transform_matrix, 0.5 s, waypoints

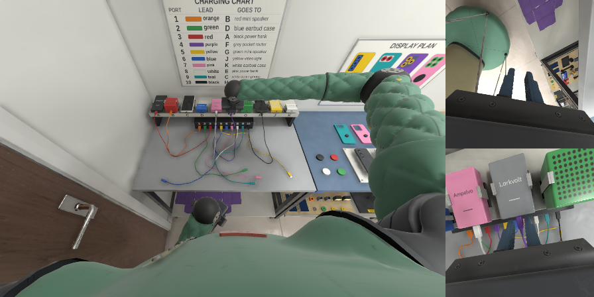R 795 -175 948, 38 -6 -92, -17 -99 0, 20. L 277 -31 812, 4 -23 -97, 63 -75 20, 21. Base. Head -9 54. Camera 131 -15 1550, 57 -9 -82, -16 -99 0
right matrix: 0.908 -0.169 0.383 0.795 -0.157 -0.986 -0.062 -0.175 0.388 -0.004 -0.922 0.948; gripper: 0.020
left matrix: 0.775 0.631 0.043 0.277 0.622 -0.749 -0.229 -0.031 -0.112 0.205 -0.972 0.812; gripper: 0.021
base: 0.000 0.000 0.000
head: -0.164 0.948

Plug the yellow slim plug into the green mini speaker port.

right matrix: 0.918 -0.095 0.384 0.755 -0.088 -0.995 -0.036 -0.171 0.386 0.000 -0.923 0.966
left matrix: 0.775 0.631 0.043 0.277 0.622 -0.748 -0.230 -0.031 -0.113 0.205 -0.972 0.812
